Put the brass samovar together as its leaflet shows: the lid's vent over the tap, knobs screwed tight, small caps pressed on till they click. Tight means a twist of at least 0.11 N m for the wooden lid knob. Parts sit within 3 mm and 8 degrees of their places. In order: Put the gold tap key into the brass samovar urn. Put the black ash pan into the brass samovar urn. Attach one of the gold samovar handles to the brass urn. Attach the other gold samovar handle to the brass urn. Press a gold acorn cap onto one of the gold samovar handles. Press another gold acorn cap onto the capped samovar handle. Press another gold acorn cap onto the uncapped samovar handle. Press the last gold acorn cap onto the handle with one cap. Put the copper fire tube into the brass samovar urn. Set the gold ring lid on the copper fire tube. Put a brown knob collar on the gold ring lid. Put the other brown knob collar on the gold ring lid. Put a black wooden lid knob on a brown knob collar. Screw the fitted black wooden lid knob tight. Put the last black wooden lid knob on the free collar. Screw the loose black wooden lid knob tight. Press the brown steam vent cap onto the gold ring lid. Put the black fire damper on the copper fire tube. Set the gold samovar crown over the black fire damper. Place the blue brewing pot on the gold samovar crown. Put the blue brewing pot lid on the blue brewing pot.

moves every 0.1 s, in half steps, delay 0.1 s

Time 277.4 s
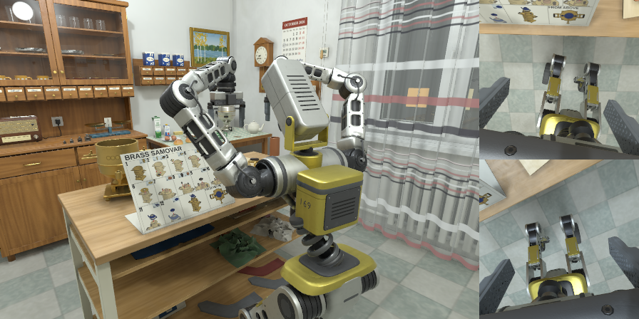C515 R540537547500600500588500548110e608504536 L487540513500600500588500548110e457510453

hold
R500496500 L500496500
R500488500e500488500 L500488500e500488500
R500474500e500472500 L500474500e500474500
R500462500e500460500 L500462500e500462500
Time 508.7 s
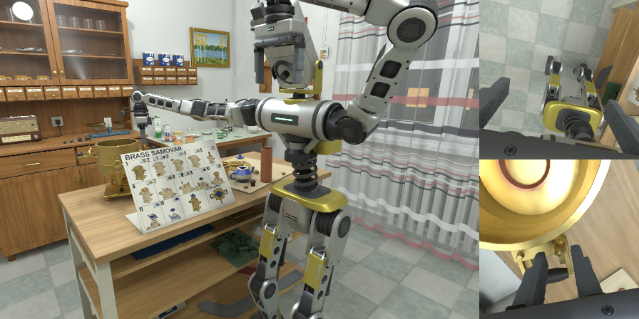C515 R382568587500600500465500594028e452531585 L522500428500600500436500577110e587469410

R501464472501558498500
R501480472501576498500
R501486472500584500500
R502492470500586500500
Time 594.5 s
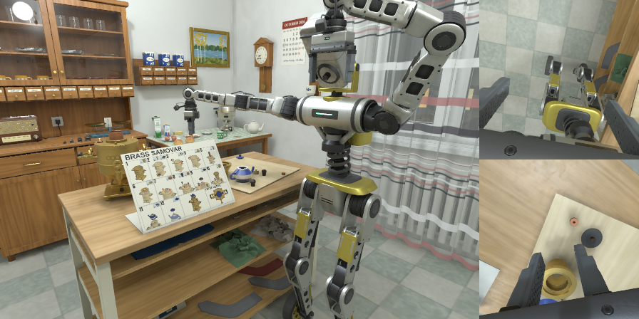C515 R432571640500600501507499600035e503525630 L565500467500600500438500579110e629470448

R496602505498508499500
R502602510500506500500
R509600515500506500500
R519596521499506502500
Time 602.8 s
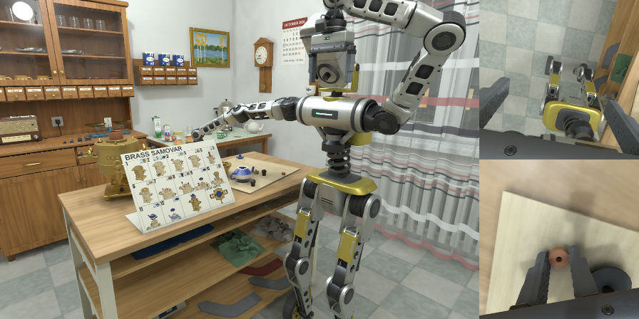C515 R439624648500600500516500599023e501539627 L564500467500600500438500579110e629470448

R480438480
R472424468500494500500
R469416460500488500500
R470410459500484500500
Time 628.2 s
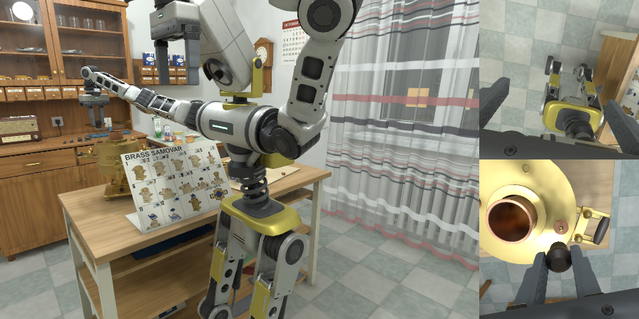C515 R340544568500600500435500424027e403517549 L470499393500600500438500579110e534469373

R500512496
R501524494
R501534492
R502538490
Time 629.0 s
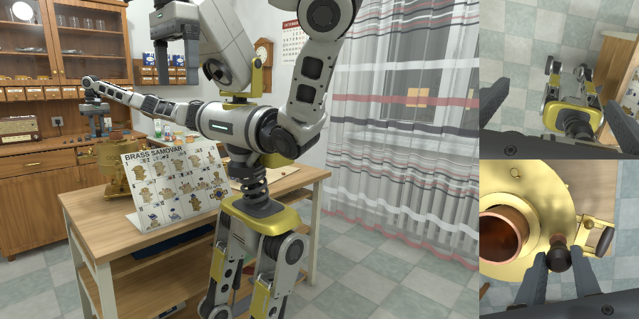C515 R340554566500600500435500424027e407524554 L470500393500600500438500579110e534469373

hold
R502502501
R502504501
R502506501
R500508500
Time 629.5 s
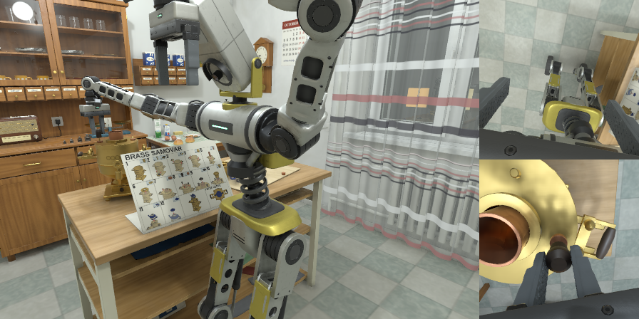C515 R340555566500600500435500424027e407524555 L470500393500600500438500579110e534470373

R500510500
R500508500
hold
R500502500
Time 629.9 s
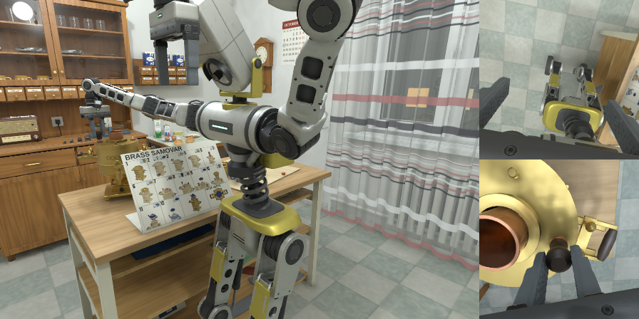C515 R340556566500600500435500424027e408525555 L470500393500600500438500579110e534469373

hold
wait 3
R502500501
hold
hold
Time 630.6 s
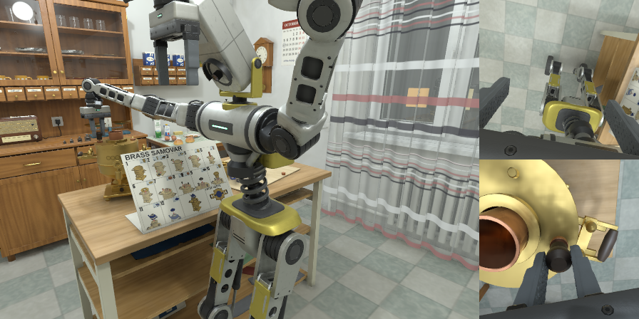C515 R341557566500600500435500424027e408525556 L470500393500600500438500579110e534469373

hold
R500504500
R500510500500506500500
R499508502500544500500
R501504503500584500500
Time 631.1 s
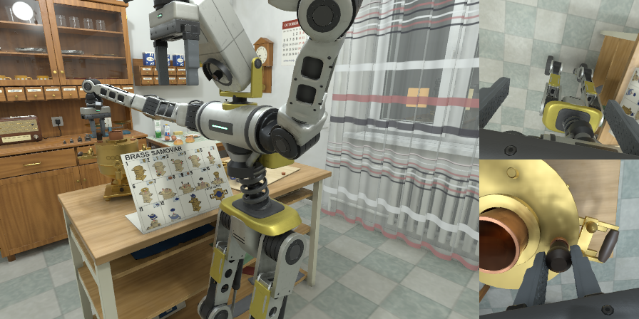C515 R341557566500600500434500425027e408525556 L470500393500600500438500579110e534469373

R502504501501604498500
R502504501501608498500
R502504501500610500500
R502504501500610500500
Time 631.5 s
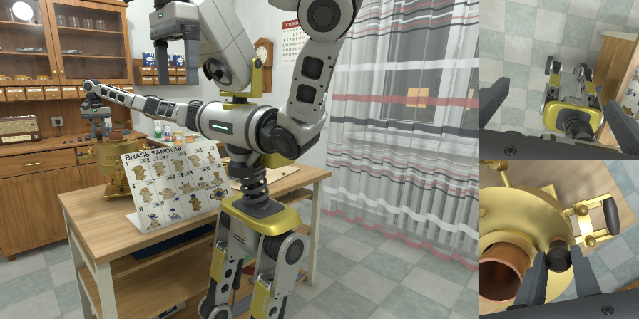C515 R341557566500600500401500483027e409525556 L470500393500600500438500579110e534469373

R502504501498610499500
R502504501498610499500
R502504501499610497500
R502504501501610498500
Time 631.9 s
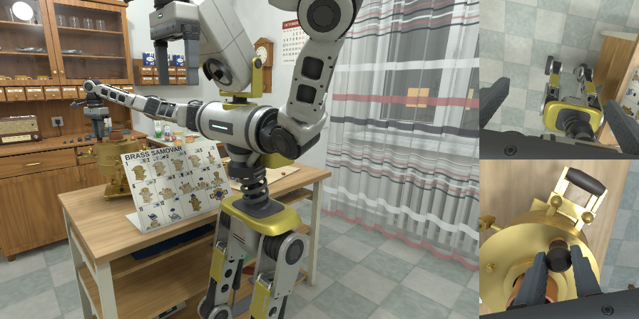C515 R341557566499600500419499558027e409526557 L470500393500600500438500579110e534470373

R503504499500610500500
R503504499498610499500
R503504499498610499500
R501504498499610497500
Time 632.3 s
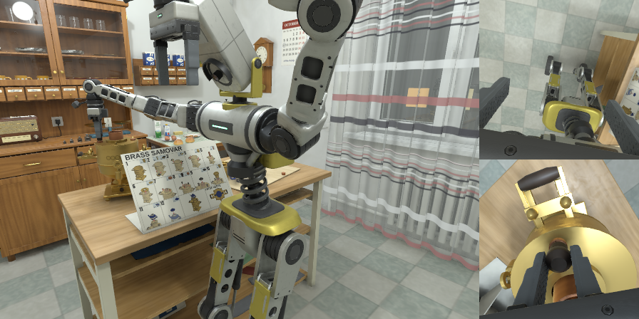C515 R341557566499600500484500599027e409526557 L470500393500600500438500579110e534469373

R500504500499610497500
R500504500498610499500
R500504500500610500500
R500504500500610500500
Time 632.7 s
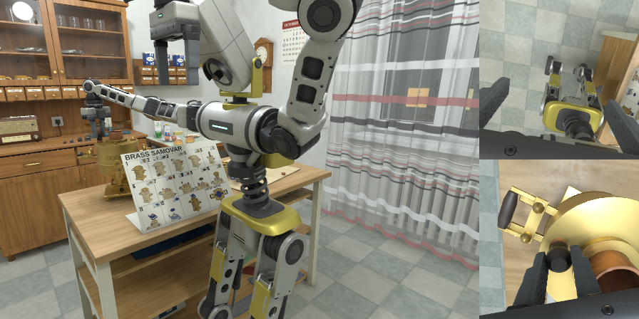C515 R341557566500600500559500581027e409526556 L470500392500600500438500579110e534469373

R500504500500610500500e502496501
R500504500498610499500
R500504500498610499500
R500504500500610500500
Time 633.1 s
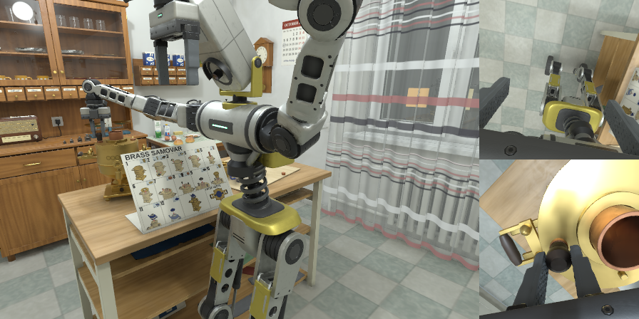C515 R341558565500600500600500504027e409526556 L470500393500600500438500579110e534469373

R499504502500610500500
R499504502498610499500
R499504502500610500500
R499504502501602498500
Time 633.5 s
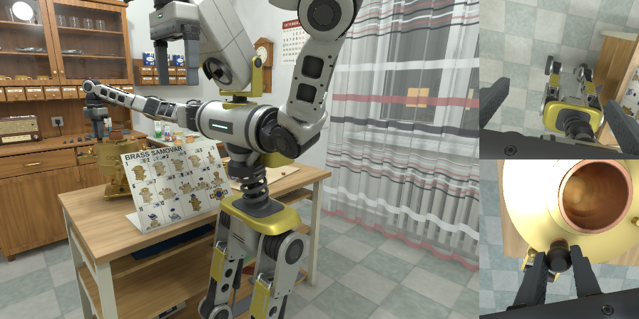C515 R341558566499600500580500439027e409526556 L470500392500600500438500579110e534469373

R499504502499564497500
R499504502500526500500
hold
hold
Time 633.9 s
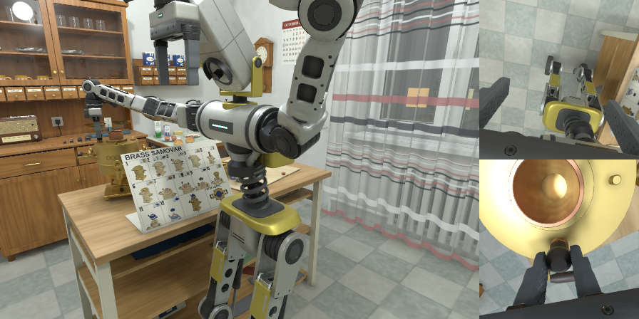C515 R341558566500600500542500409027e408526556 L470500392500600500438500579110e534469373

R500504500500500500510
R500504500500500500508
hold
hold
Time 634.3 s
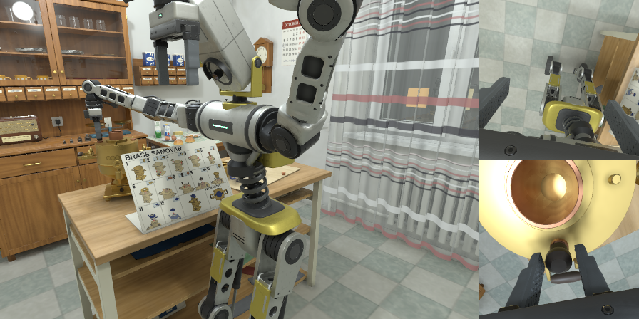C515 R341558566500600500542500409036e409526556 L470500393500600500438500579110e534469373

R500498500500492500500
R501498503500454500500
R502498501500414500500
R502500501500394500500
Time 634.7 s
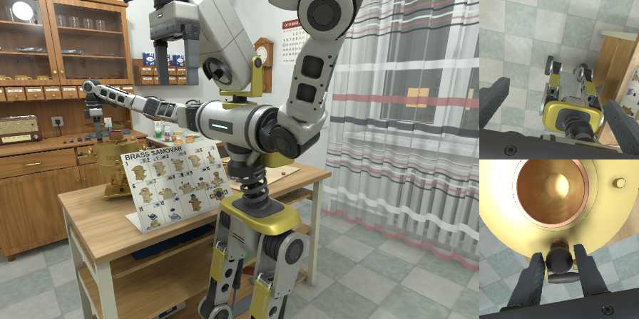C515 R341558566500600500553500415035e409526556 L470500393500600500438500579110e534469373

R500500500500392500500
R500500500500390500500
R500500500500390500500
R500500500500390500500
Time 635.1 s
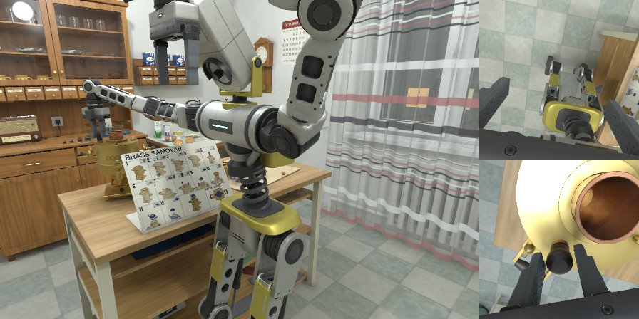C515 R341558566500600500597500478035e409526556 L470500393500600500438500579110e534469373

R500500500500390500500
R500500500500390500500
R500500500500390500500
R500500500502390501500
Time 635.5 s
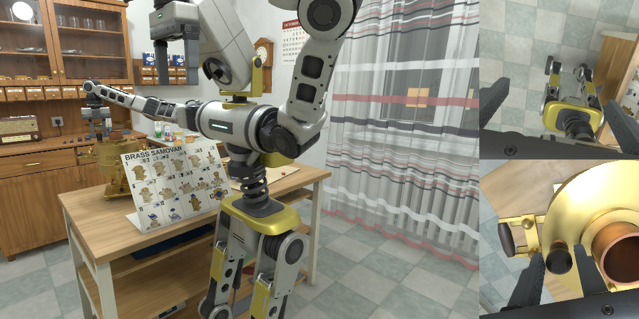C515 R341558566500600500584500555035e408526556 L470500393500600500438500579110e534469373

R500500500502390501500
R500500500500390500500
R500500500500390500500
R500502500500388500500
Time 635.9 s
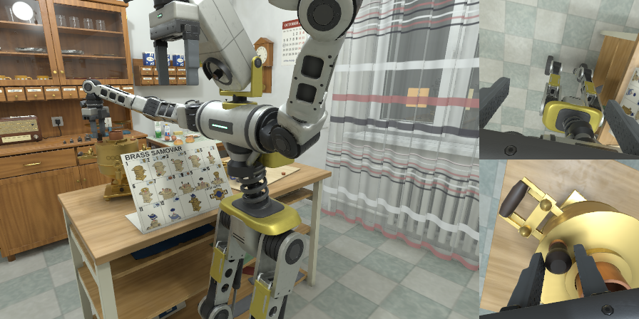C515 R341558566500600500519500598035e408527556 L470500393500600500438500579110e534469373

R500500500500390500500
R500500500500390500500
R500500500500390500500
R500500500502390501500
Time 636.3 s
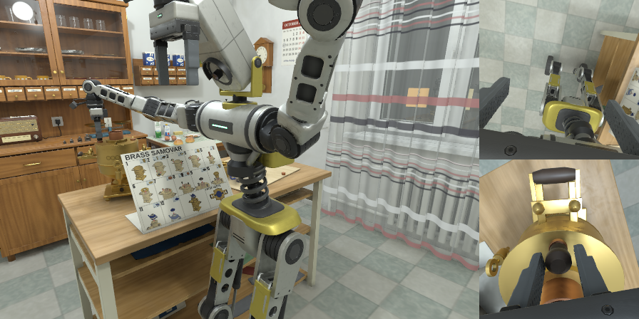C515 R341558566500600500442500582035e408527556 L470500393500600500438500579110e534469373

R500500500502390501500
R500500500500390500500
R500500500500390500500e503496499
R500500500500390500500
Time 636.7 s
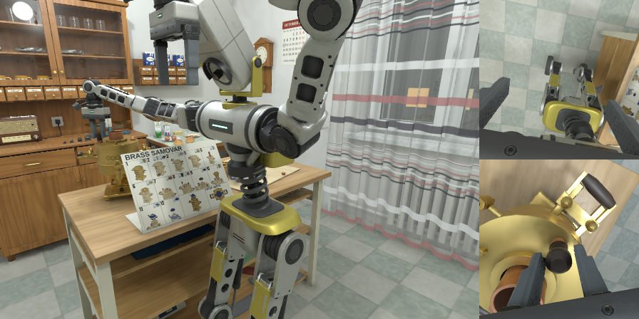C515 R341558566500600500401500515035e408527556 L470500393500600500438500579110e534469373

R500500500500390500500
R500500500500390500500
R500500500500396500481
R500500500500434500500
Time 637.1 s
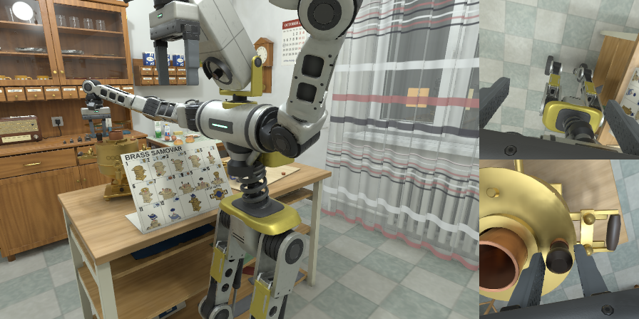C515 R341558566500600500427500432035e408526556 L470500393500600500438500579110e534469373

R500500500500474500500
hold
R500500500500508500500
R500500500500546500500
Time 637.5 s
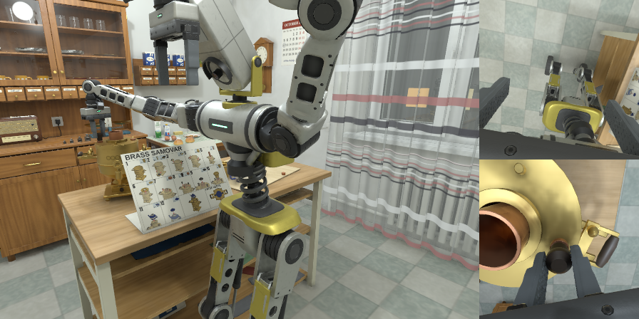C515 R341558566500600500442500418027e408526556 L470500393500600500438500579110e534469373

R500502500500584500500
R500502500500604500500
R500502500500608500500
R500502500500608500500
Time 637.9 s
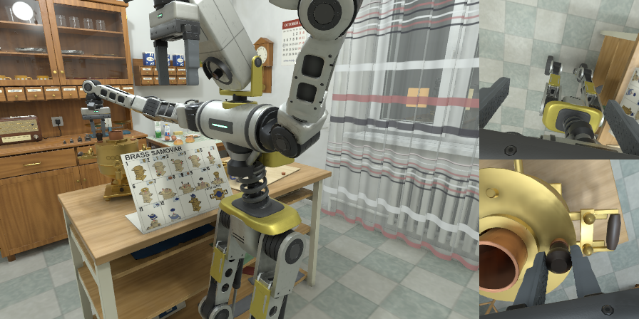C515 R341558566500600500410500457027e408527556 L470500393500600500438500579110e534469373

R500502500500608500500
R500502500500608500500
R500502500500608500500e502494501 Le500502500
R500502500500608500500
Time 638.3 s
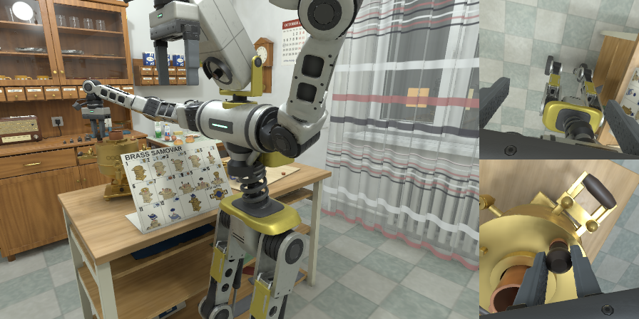C515 R341558566500600500406500534027e409527556 L470500393500600500438500579110e534469373

R498502499500610500500
R498502499500610500500
R498502499500608500500
R500502500500608500500
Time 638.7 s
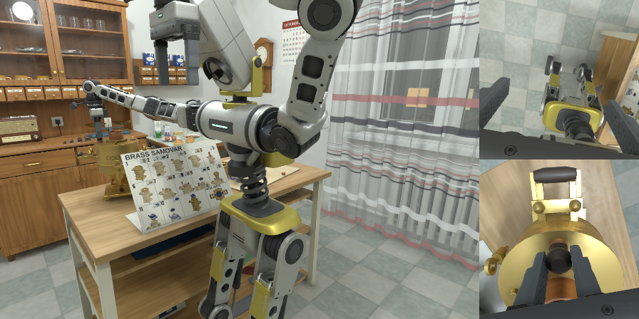C515 R341558566500600500458500591027e409526556 L470500393500600500438500579110e534469373

R500502500500608500500
R500502500500608500500
R500502500500608500500
R500502500500608500500
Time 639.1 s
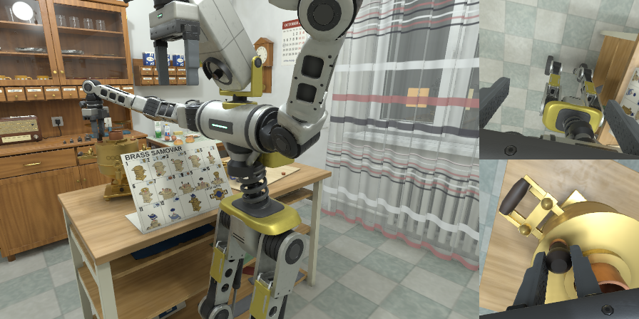C515 R341558566500600500535500594027e409526556 L470500393500600500438500579110e534469373

R499502502500610500500
R499502502500610500500
R499502502500608500500
R500502500500608500500
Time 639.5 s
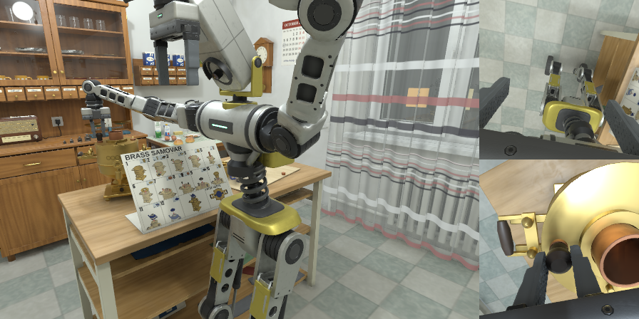C515 R341558566500600500591500541027e408527556 L470500392500600500438500579110e534469373

R500502500500608500500
R500502500500608500500
R500502500500608500500
R500502500500610500500e506496502
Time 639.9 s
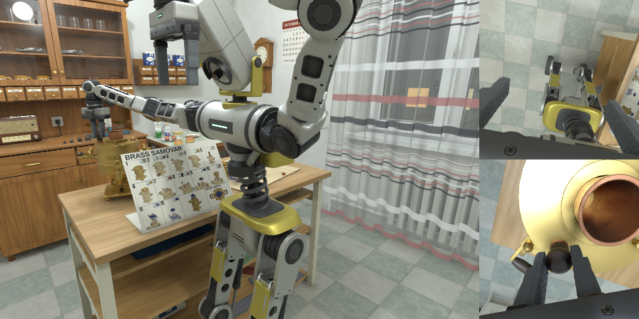C515 R341558566500600500593500464027e408527556 L470500393500600500438500579110e534469373

R500502500500602500500
R500502500500564500500
R502502501500524500500
hold
